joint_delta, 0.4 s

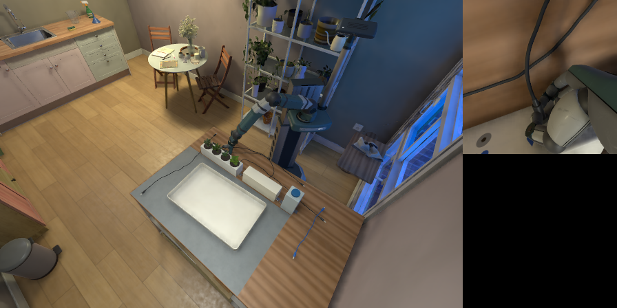R joints 77 62 81 10 -149, 185 -671 854, -11 -87 -48, 32 43 -85, 2, tips 18 34 106, 19 57 108, 6 45 63. Torso joints 708. Base. Camera 1271 -690 2159, -63 6 -77, 7 100 2

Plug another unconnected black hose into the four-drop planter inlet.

R498502492507496507t500494502i500506500m500500500 B500500500
